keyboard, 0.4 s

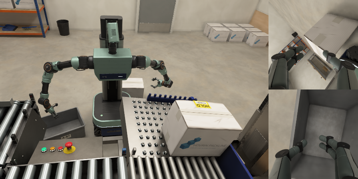R -696 1393 1285, 20 96 18, 67 0 -75, 32, tips 0 -25 145, 12 24 147, -12 24 147. L 308 1304 1806, -71 41 57, -22 64 -73, 53, tips 0 35 146, 12 -35 146, -12 -35 147. Camera 1613, 4 62 79, 100 -7 0

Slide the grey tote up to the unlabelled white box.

R> d19 r6 s73 i2 q14 j7
